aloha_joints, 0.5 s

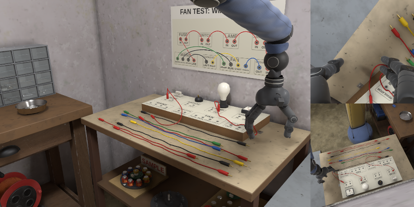R joints 74 47 -94 46 -70 3 -30, 868 -679 62, 0 0 -100, -49 87 0, 104, tips 0 -64 177, 15 62 178, -15 63 178. Torso joints 920. Base. Camera -93 -909 496, 75 58 -32, 60 -80 -4
[1.283, 0.825, -1.641, 0.806, -1.224, 0.044, -0.519, 0.68, 0.000, -0.064, 0.177, 0.015, 0.062, 0.178, -0.015, 0.063, 0.178, 0.920, 0.000, 0.000, 0.000]

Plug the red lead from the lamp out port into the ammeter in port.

[1.280, 0.849, -1.639, 0.825, -1.223, 0.043, -0.524, 0.68, 0.000, -0.064, 0.177, 0.015, 0.062, 0.178, -0.015, 0.063, 0.178, 0.920, 0.000, 0.000, 0.000]
